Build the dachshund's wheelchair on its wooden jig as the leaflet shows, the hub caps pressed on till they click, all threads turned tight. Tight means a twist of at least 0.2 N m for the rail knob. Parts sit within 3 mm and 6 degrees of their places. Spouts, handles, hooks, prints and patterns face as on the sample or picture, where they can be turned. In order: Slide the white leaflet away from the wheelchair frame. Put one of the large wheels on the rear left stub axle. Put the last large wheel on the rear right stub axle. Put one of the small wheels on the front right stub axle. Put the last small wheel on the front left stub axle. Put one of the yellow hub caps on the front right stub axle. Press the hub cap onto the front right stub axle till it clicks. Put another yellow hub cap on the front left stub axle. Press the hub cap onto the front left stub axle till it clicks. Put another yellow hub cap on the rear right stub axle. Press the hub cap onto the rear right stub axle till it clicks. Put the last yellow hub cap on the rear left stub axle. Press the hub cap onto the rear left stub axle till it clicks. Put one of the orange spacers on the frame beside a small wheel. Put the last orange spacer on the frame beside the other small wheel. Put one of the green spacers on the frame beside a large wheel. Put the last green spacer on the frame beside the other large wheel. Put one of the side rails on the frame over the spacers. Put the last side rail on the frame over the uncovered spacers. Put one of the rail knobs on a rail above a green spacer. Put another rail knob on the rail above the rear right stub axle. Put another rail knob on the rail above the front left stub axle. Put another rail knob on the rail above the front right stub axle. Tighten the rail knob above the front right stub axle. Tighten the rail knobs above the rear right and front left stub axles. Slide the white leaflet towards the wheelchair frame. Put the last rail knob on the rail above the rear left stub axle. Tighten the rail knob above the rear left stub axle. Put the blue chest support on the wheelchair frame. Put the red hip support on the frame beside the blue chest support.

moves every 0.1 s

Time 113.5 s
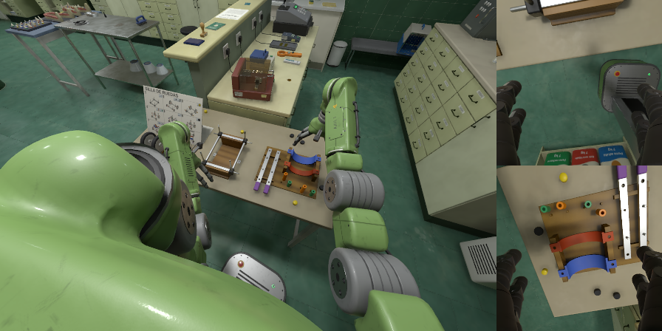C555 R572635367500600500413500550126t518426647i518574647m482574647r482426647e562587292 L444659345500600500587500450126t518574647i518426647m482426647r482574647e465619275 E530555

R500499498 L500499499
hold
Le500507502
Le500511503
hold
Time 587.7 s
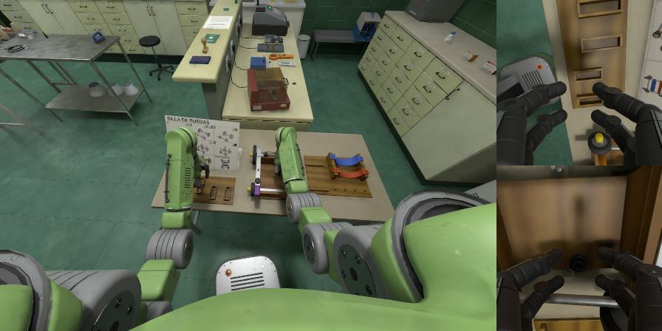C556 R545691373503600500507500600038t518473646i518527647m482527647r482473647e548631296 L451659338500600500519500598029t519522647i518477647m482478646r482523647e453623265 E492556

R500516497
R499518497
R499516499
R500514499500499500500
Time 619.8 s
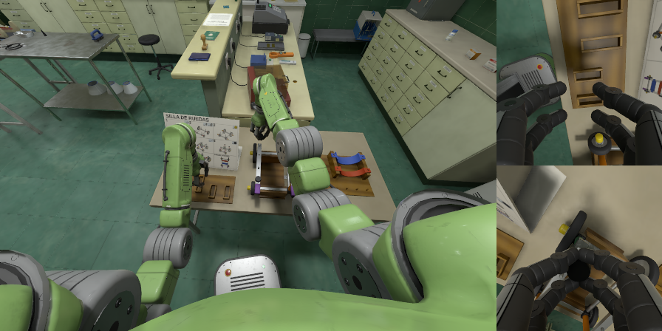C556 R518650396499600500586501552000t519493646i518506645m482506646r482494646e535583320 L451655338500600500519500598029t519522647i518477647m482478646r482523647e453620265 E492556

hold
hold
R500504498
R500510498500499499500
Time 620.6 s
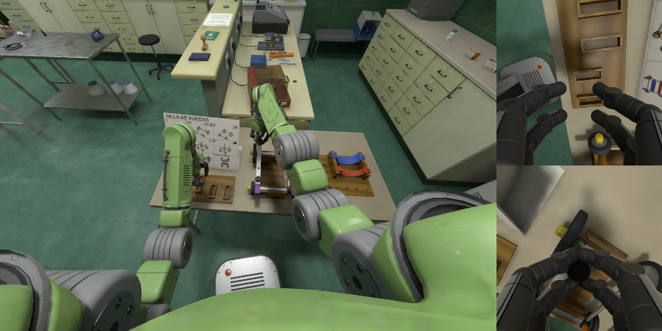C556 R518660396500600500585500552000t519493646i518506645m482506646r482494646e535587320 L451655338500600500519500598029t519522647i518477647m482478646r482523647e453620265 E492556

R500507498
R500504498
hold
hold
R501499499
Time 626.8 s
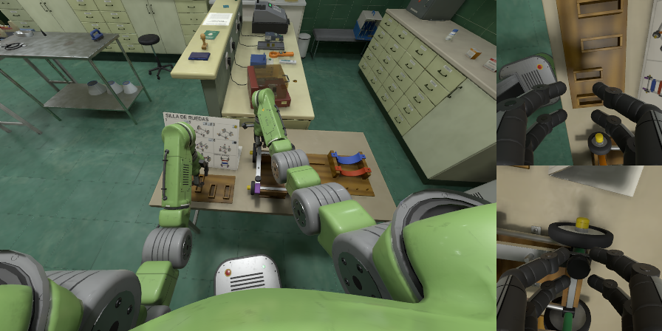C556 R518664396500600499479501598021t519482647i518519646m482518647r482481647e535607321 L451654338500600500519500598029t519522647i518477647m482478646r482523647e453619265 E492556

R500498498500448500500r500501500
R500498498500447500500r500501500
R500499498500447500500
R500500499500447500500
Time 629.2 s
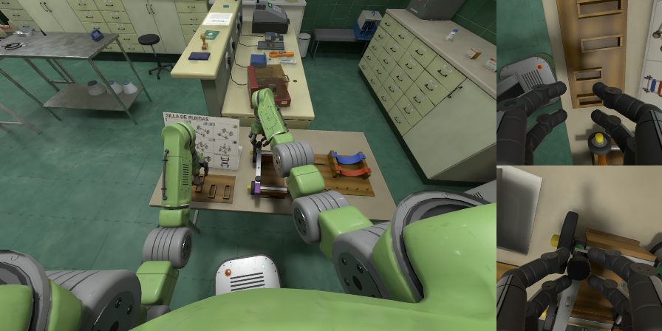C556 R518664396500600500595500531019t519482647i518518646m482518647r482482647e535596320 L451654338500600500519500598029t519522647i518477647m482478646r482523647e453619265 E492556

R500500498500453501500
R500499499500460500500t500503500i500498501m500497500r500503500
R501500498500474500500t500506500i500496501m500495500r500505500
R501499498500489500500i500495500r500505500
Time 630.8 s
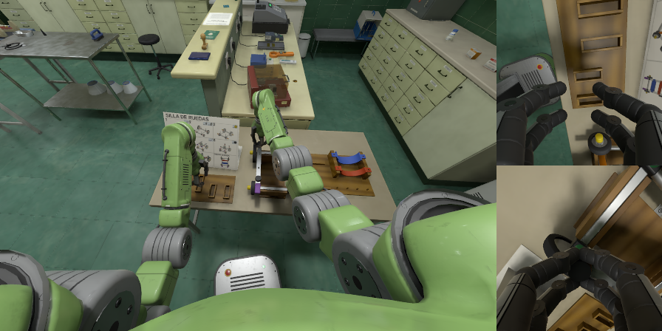C556 R518664396500600500550500414000t519495646i518506646m482507646r482494646e535601320 L451654338500600500519500598029t519522647i518477647m482478646r482523647e453619265 E492556

R501498499501553500500
R501498499500553500500
R501498499500553500500
R501498499500552500500
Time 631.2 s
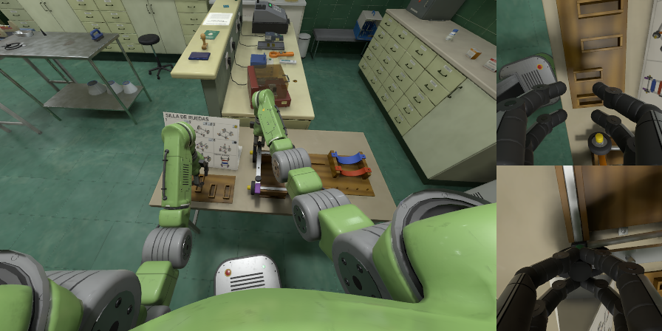C556 R518664396500600500473500404000t519495646i518506646m482507646r482495646e535604320 L451654338500600500519500598029t519522647i518477647m482478646r482523647e453619265 E492556

R501498498500552500500
R501498498500553500500
R500498499500553500500
R500498499500552500500
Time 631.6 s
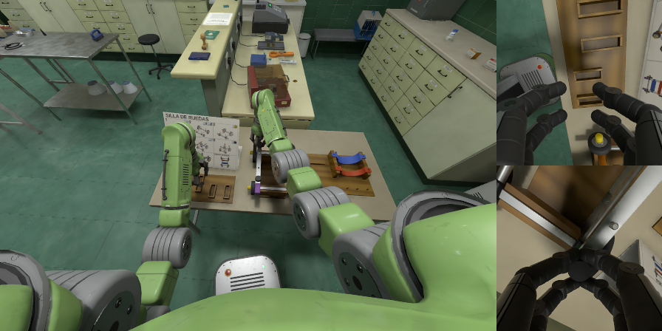C556 R518664396500600500412500452000t519495646i518506646m482507646r482495646e535605320 L451654338500600500519500598029t519522647i518477647m482478646r482523647e453619265 E492556

R500497498500552500500
R500498499500553500500
R500498499500553500500
R501497499500553500500t499510496
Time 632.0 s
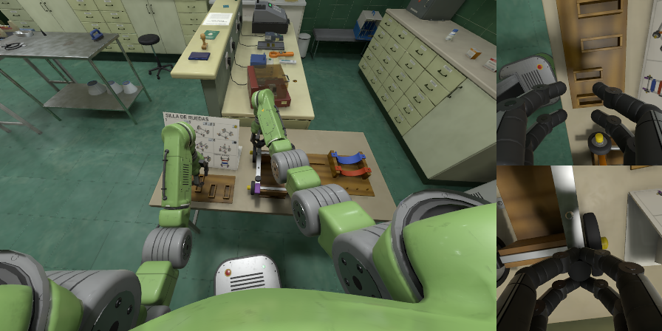C556 R518664396500600499404501530000t519495646i518506646m482507646r482495646e535606320 L451654338500600500519500598029t519522647i518477647m482478646r482523647e453619265 E492556

R501497499500553500500
R501498499501552500500
R501498499501552500500
R501497499500553500500
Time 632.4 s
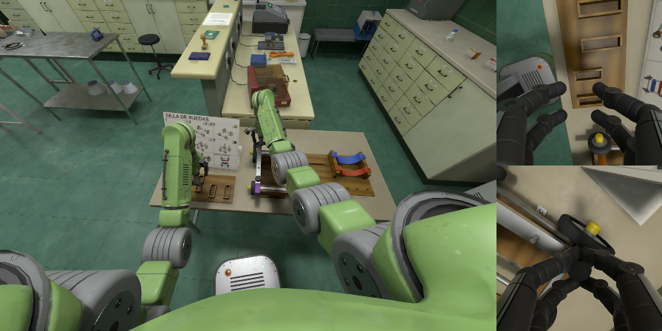C556 R518664395500600500454500589000t519495647i518506646m482507646r482495646e535607320 L451654338500600500519500598029t519522647i518477647m482478646r482523647e453619265 E492556

R501497499500553500500
R501498499501549500500
R501497499501530500500
R501497499500511500500m500488494
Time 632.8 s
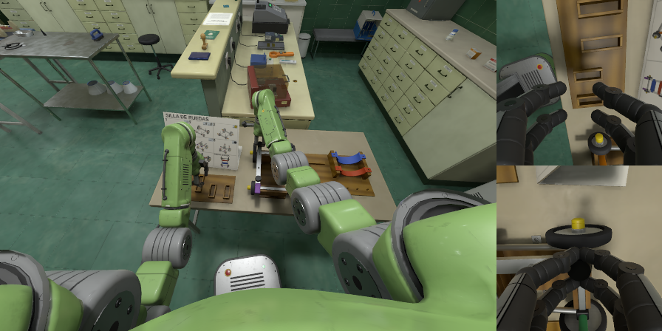C556 R518664395500600500510500600000t519495647i518506646m482506646r482494646e535608320 L451654338500600500519500598029t519522647i518477647m482478646r482523647e453619265 E492556

hold
hold
Ri500487494
R501497499501500500500t499505497i500493496m500493496r500506496
R501497499501502500500t499495499i500503499m500503499r500496499
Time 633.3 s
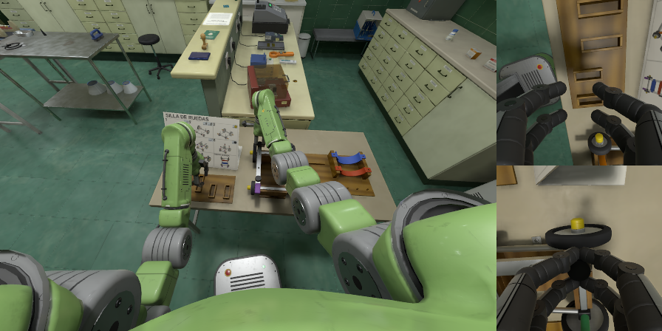C556 R518664395500600500512500599000t519494647i518507646m482506646r482494646e535608320 L451654338500600500519500598029t519522647i518477647m482478646r482523647e453619265 E492556

R501497499500502500500t499489499i500510500m500510500r500489500
Rt500488500i500511501m500511501r500489501
R500497497500493500500t500490500i500511501m500510501r500490501
R500497497500483500500i500505501m500505501r500495501
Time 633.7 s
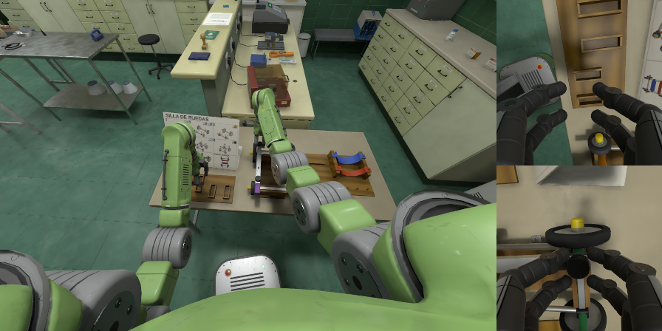C556 R518663396500600500505500600021t519481646i518518647m482517646r482482647e535608320 L451654338500600500519500598029t519522647i518477647m482478646r482523647e453619265 E492556

R500498498500467500500t500500501i500501500m500501500r500499500
R500498498500454500500t500502500r500501500
R500499498500449500500t500502500
R500499498500448500500
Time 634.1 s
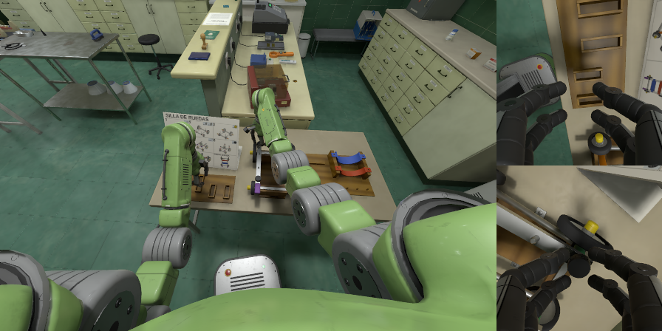C556 R518663396500600500441500581020t519482646i518518647m482518646r482482647e535607320 L451654338500600500519500598029t519522647i518477647m482478646r482523647e453619265 E492556

R501499498500449500500
R501499499500450500500
R500499498500449500500
R500499498500449500500
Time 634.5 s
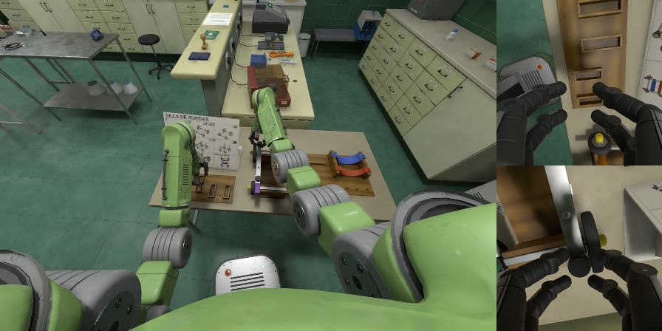C556 R518663396500600500401500517020t519482646i518518647m482518646r482482647e535606320 L451654338500600500519500598029t519522647i518477647m482478646r482523647e453619265 E492556

R500500498500450500500
R500499499500449500500
R500499499500449500500
R500498499501450500500
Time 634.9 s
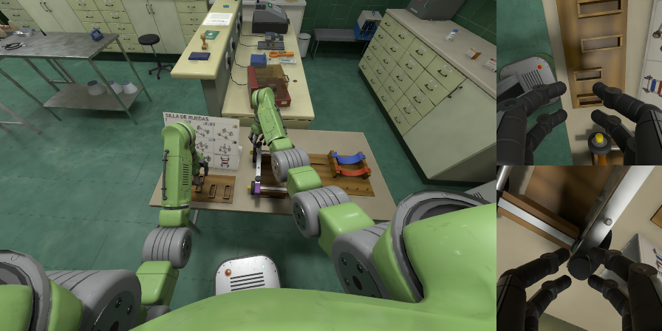C556 R518663396500600500417500444020t519482646i518518647m482518646r482482647e535605320 L451654338500600500519500598029t519522647i518477647m482478646r482523647e453619265 E492556

R501499498501450500500
R501499498500449500500
R500499498500449500500
R500499499500449500500
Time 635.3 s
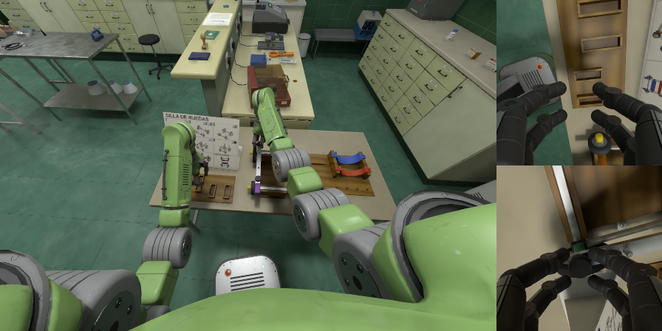C556 R518663396500600500480500402020t519482646i518518647m482518646r482482647e535603320 L451654338500600500519500598029t519522647i518477647m482478646r482523647e453619265 E492556

R500499498500450500500
R501498499501450500500
R501499498501449500500
R500499498500449500500
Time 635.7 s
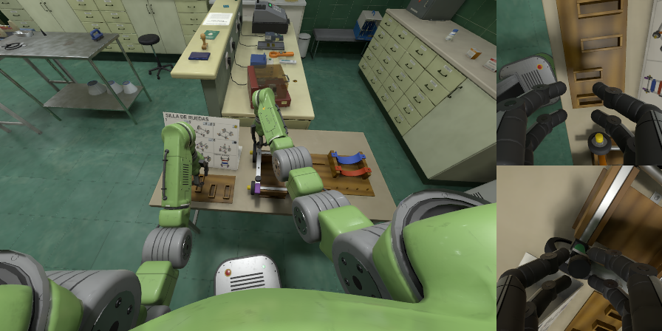C556 R518663396500600500554500416020t519482646i518518647m482518646r482482647e535602320 L451654338500600500519500598029t519522647i518477647m482478646r482523647e453619265 E492556

R500499498500449500500
R500499499500450500500
R501499499500450500500
R501499499501449500500
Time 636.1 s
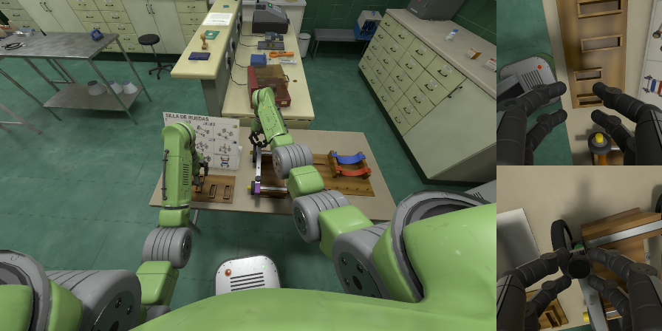C556 R518663396500600500597500477020t519482646i518518647m482518646r482482647e535599320 L451654338500600500519500598029t519522647i518477647m482478646r482523647e453619265 E492556

R500500498500448500500
R500501498500448500500
R500500499500452500500
R501500498500460500500t500502500i500497500m500498500r500503500
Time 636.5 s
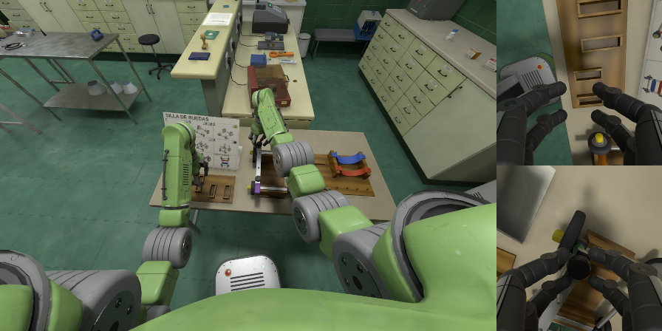C556 R518663396500600500587500549020t519482646i518518647m482518646r482482647e535596320 L451654338500600500519500598029t519522647i518477647m482478646r482523647e453619265 E492556

R500499498500475500500t500505500i500495500m500496500r500505500
R500500498500489500500i500495500m500496500r500505500
R500499499500499500500t500505500i500495500m500496500r500505500
R501499498500507500500t500505500i500495500m500496500r500505500
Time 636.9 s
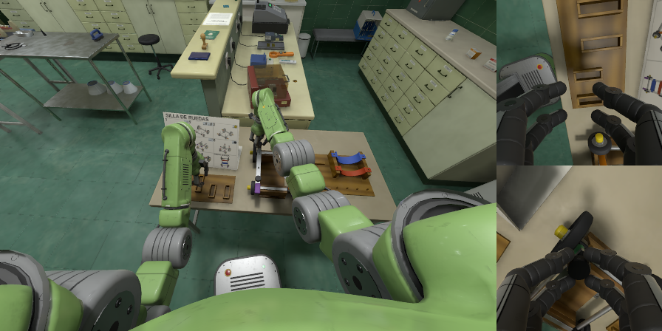C556 R518663396500600500580500561008t519488646i518512647m482513646r482488647e535595320 L451654338500600500519500598029t519522647i518477647m482478646r482523647e453619265 E492556

R501499498501526500500t500505500i500495500m500496500r500505500
R500499499501544500500t500499500i500494500m500496500r500506500
R500499498500551500500t500499500i500499500m500495500r500506500
R501499499500552500500m500495500
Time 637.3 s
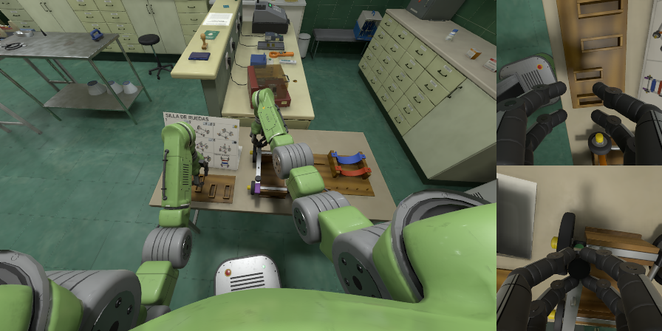C556 R518663396500600500600500501004t519489647i518509647m482510647r482492648e535598320 L451654338500600500519500598029t519522647i518477647m482478646r482523647e453619265 E492556

R500500499500553500500t500503499i500495498m500497499r500504498
R500500499500553500500t500507497i500490495m500493496r500509495
R501500499500553500500t500510496i500485493m500488494r500513493
R501499499501553500500i500485493m500488494r500513493
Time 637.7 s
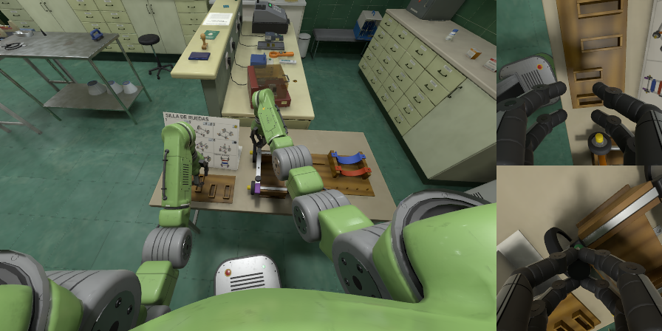C556 R518664395500600500570500429000t519493645i518506646m482508646r482495646e535601320 L451654338500600500519500598029t519522647i518477647m482478646r482523647e453619265 E492556

R501498499501552500500
R501498499500552500500
R501498499500553500500
R501498499500553500500
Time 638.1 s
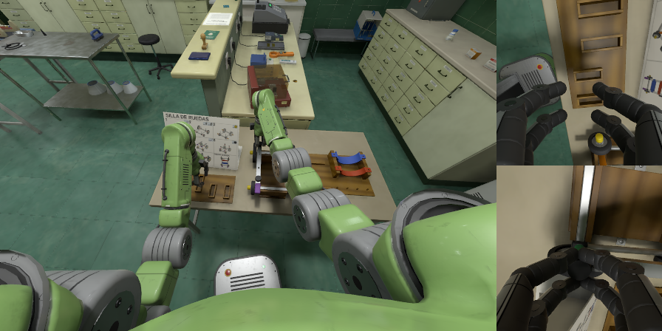C556 R518664395500600500498500400000t519493645i518506646m482507646r482495646e535604320 L451654338500600500519500598029t519522647i518477647m482478646r482523647e453619265 E492556

R501498499500553500500
R501498499500553500500
R501498499500553500500
R501498499500552500500
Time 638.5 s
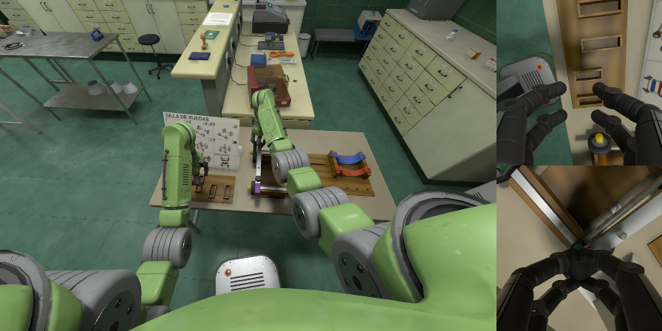C556 R518664396500600500427500432000t519493645i518506646m482507646r482495646e535605320 L451654338500600500519500598029t519522647i518477647m482478646r482523647e453619265 E492556

R501498499500553500500
R501498499500553500500
R501498499500553500500
R501498499500552500500
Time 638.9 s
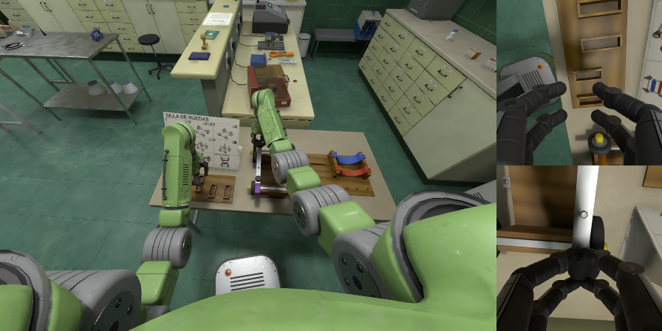C556 R518664396500600500400500505000t519493645i518506646m482507646r482495646e535606320 L451654338500600500519500598029t519522647i518477647m482478646r482523647e453619265 E492556

R501498499500552500500
R501498499500553500500
R501498499500553500500
R501498498500552500500
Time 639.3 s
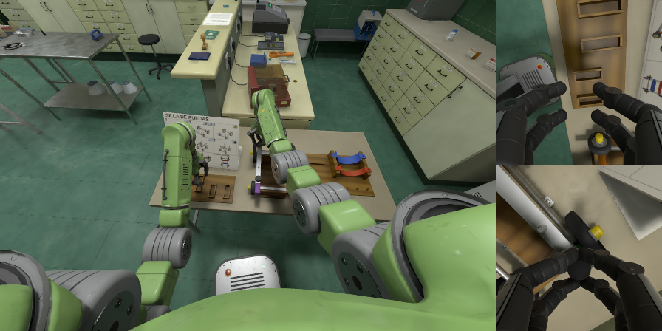C556 R518664396500600500434500575000t519493645i518506646m482507646r482495646e535607320 L451654338500600500519500598029t519522647i518477647m482478646r482523647e453619265 E492556

R501498498500553500500
R500498499500553500500
R500498498500553500500
R501498498501549500500
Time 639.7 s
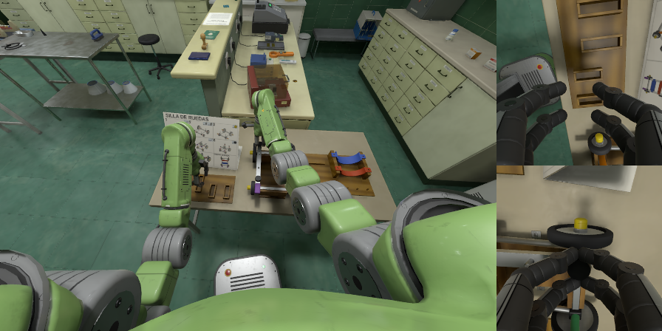C556 R518664395500600500507500600000t519493645i518505646m482507645r482495646e535608320 L451654338500600500519500598029t519522647i518477647m482478646r482523647e453619265 E492556

R501498499501530500500
R500498498500511500500t499505498i500490496m500491496r500510496
Rt499506497i500489495m500490495r500511495
Rt499507497i500488495m500489495r500512495
Ri500488494
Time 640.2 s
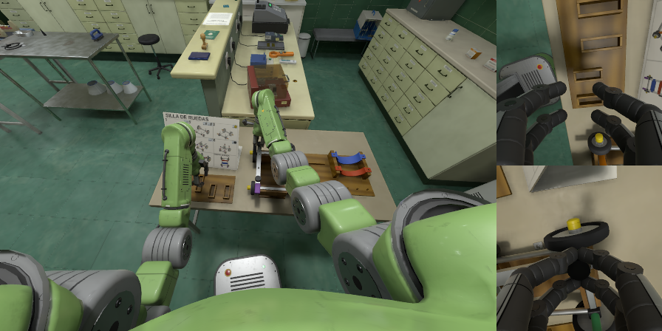C556 R518664395500600500525500597000t519492646i518505646m482507646r482495646e535608320 L451654337500600500519500598029t519522647i518477647m482478646r482523647e453619265 E492556

hold
R500497498
R500496498
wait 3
Rt500506497i500490495m500490496r500510495
R500497498500501500500t500500499i500499498m500498498r500501498
R500497498500503500500t500493500i500509500m500507500r500491500
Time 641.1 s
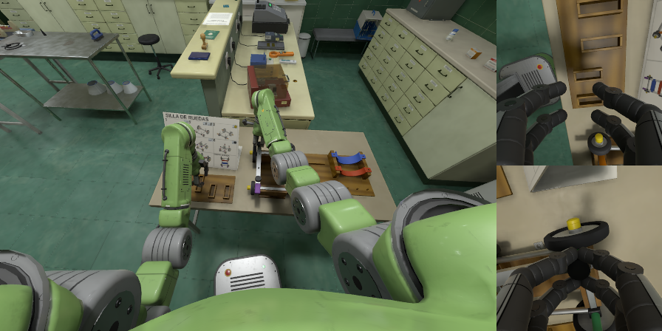C556 R518664395500600499526501597000t519491646i518506646m482508646r482495646e535608320 L451654337500600500519500598029t519522647i518477647m482478646r482523647e453619265 E492556

R500496498501503500500t499491501i500512501m500509501r500487501
R500495498501498500500t499491501i500512501m500510502r500487501
R500497497500489500500m500506501r500490501
R500499498499476500500t500499500i500502500m500502500r500497500
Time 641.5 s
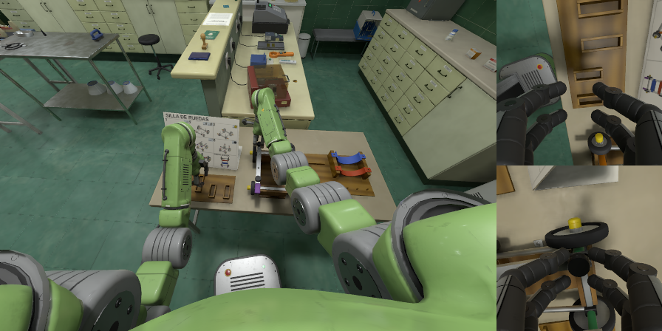C556 R517663396500600500516500599021t518482647i518518647m482518647r482481647e535608320 L451654338500600500519500598029t519522647i518477647m482478646r482523647e453619265 E492556

R500499498499460500500r500501500
R500499499500450500500
R501499498500448500500
R501499498500448500500
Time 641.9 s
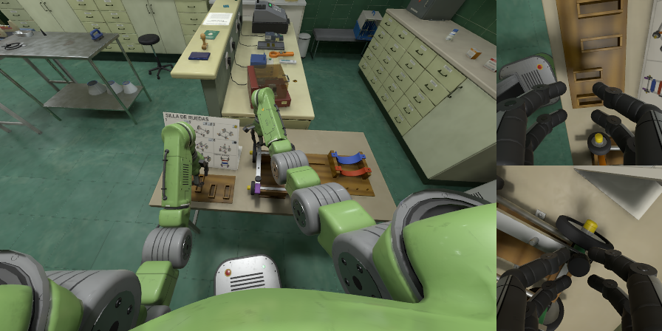C556 R518662395500600500445500584019t518483646i518518647m482517646r482482647e535607320 L451654338500600500519500598029t519522647i518477647m482478646r482523647e453619265 E492556

R501499498500449500500
R500499498500449500500
R500499499500448500500
R500500498500449500500
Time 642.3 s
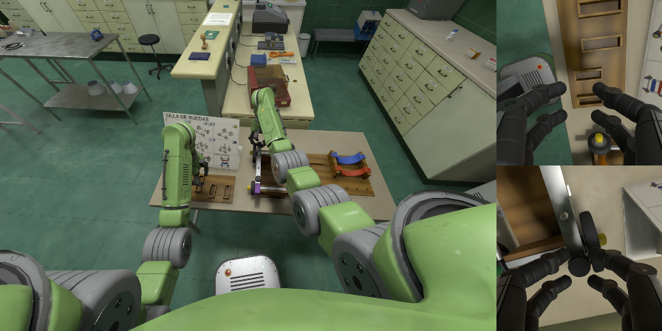C556 R517662396500600500402500521019t518483646i518518647m482517646r482483647e535606320 L451654338500600500519500598029t519522647i518477647m482478646r482523647e453619265 E492556

R500499498500449500500
R501499498500449500500
R500498499500449500500
R500499498500449500500
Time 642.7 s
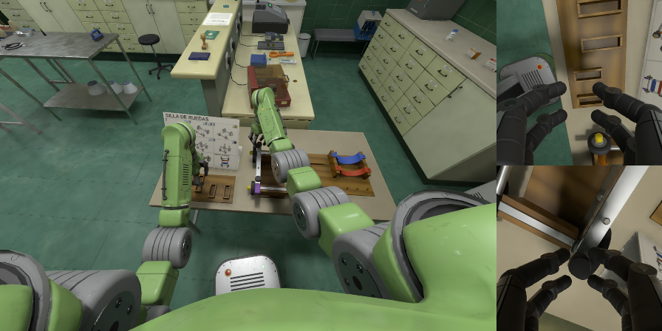C556 R517662395500600500416500446019t518483646i518518647m482517646r482483647e535605320 L451654338500600500519500598029t519522647i518477647m482478646r482523647e453619265 E492556

R500499498500448500500
R501499498500448500500
R501498499501449500500
R500499499500449500500
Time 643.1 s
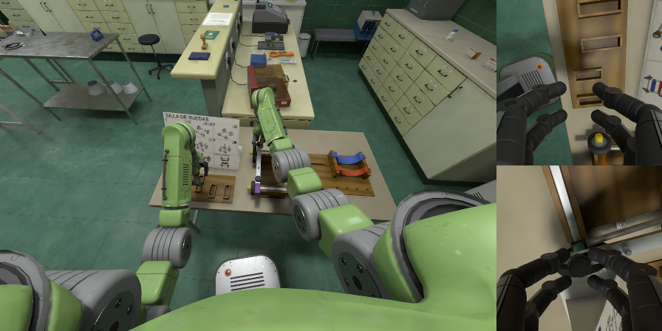C556 R518662395500600500478500402019t518483646i518518647m482517646r482483647e535604320 L451654338500600500519500598029t519522647i518477647m482478646r482523647e453619265 E492556

R500499498500449500500
R500499498500448500500
R501501498500447500500
R500501499501450500500
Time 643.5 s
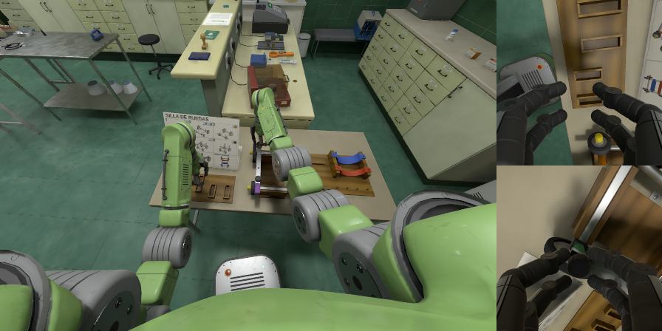C556 R518663395500600500554500416019t518483646i518518647m482517646r482483647e535602320 L451654338500600500519500598029t519522647i518477647m482478646r482523647e453619265 E492556

R500501499501456500500
R500501498500467500500t500505500i500495500m500495500r500505500
R501500498500482500500
Ri500495500m500495500r500505500
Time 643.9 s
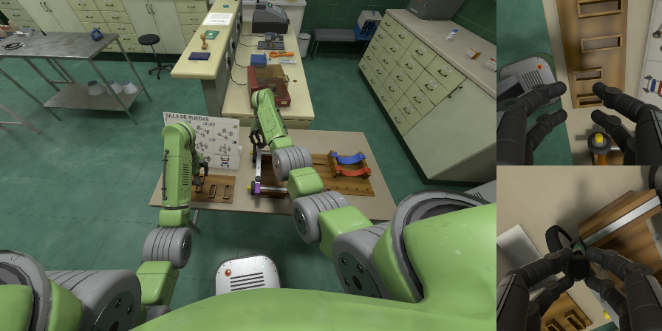C556 R518664395500600500583500444011t518487646i518514647m482514647r482486647e535601319 L451654338500600500519500598029t519522647i518477647m482478646r482523647e453619265 E492556

R500499499500502500500t500505500i500494500m500495500r500505500
R500499499500517500500i500494500m500495500r500505500
R500499498500537500500t500505500i500494500m500495500r500506500
R501499498500549500500t500501500i500498499m500498499r500502499
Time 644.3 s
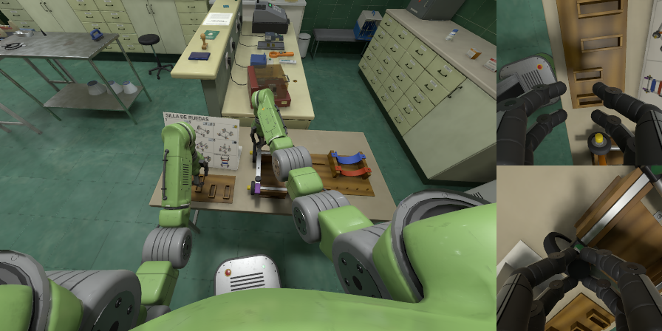C556 R517663395500600500557500418002t518490647i518508647m482510647r482491647e535602320 L451654338500600500519500598029t519522647i518477647m482478646r482523647e453619265 E492556

R500499499500553500500t500504498i500494497m500494497r500506497
R500499499500554500500t500509496i500489495m500488495r500511495
R500498498500554500500t500510496i500487494m500486494r500513494
R501499498501554500500t500509496
